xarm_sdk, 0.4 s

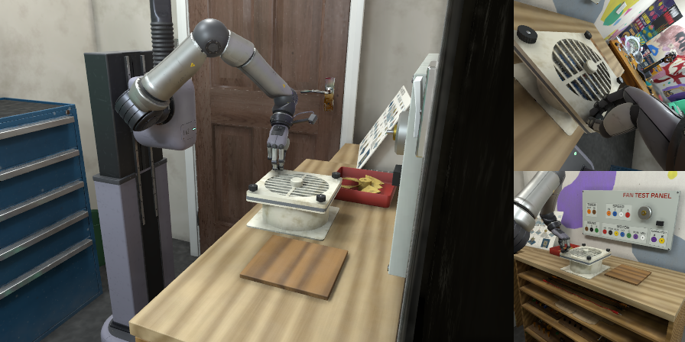R 431 -22 106, 0 0 -100, 7 -100 0, 7, tips 14 30 103, 19 44 103, 6 54 105, -9 37 47. Base. Camera 777 -1035 463, -36 87 -33, 92 38 0
arm.set_servo_cartesian([431.5, -21.8, 106.3, -179.8, -0.2, 4.1])
arm.set_gripper_position(73)
arm.move_thumb(13.7, 29.7, 102.9)
arm.move_index(18.8, 44.5, 103.0)
arm.move_middle(5.6, 54.0, 105.4)
arm.move_ring(-9.0, 36.6, 47.1)
base.move(0.0, 0.0, 0.0)

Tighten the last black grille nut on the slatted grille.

arm.set_servo_cartesian([430.7, -21.9, 109.8, -179.7, -0.1, 4.1])
arm.set_gripper_position(117)
arm.move_thumb(13.7, 27.4, 103.1)
arm.move_index(19.7, 47.8, 104.2)
arm.move_middle(5.5, 56.7, 105.6)
base.move(0.1, 0.2, 0.0)
